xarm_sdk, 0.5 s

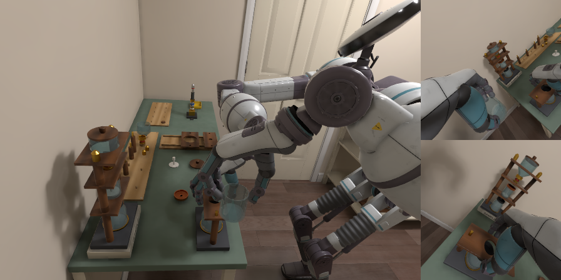R 648 242 134, 0 0 -100, 100 -1 0, 71, tips 22 12 153, 34 103 155, 9 104 155. L 645 465 353, 1 1 -100, -97 26 0, 47, tips 22 -23 153, 34 -90 155, 9 -90 155. Base. Camera 745 845 679, -10 -87 -49, -99 7 8
right.set_servo_cartesian([648.2, 241.9, 134.1, 179.8, 0.2, 89.7])
right.set_gripper_position(504)
right.move_thumb(21.6, 12.4, 153.2)
right.move_index(33.6, 103.2, 154.8)
right.move_middle(8.9, 103.5, 154.5)
left.set_servo_cartesian([644.7, 465.0, 352.6, -179.8, 0.8, -104.8])
left.set_gripper_position(333)
left.move_thumb(22.0, -23.0, 153.2)
left.move_index(33.6, -89.8, 154.8)
left.move_middle(9.1, -90.4, 154.5)
base.move(0.0, 0.0, 0.0)

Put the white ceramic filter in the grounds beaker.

right.set_servo_cartesian([648.6, 239.0, 154.9, 179.8, 0.1, 89.7])
right.set_gripper_position(592)
right.move_thumb(21.5, 6.7, 153.3)
right.move_index(33.6, 108.6, 154.9)
right.move_middle(8.9, 109.9, 154.5)
left.set_servo_cartesian([645.0, 401.6, 309.2, -179.8, 0.9, -102.4])
left.set_gripper_position(229)
left.move_thumb(22.6, -36.0, 151.3)
left.move_index(32.8, -83.3, 153.8)
left.move_middle(8.8, -83.7, 152.7)
base.move(0.1, 0.0, 0.0)
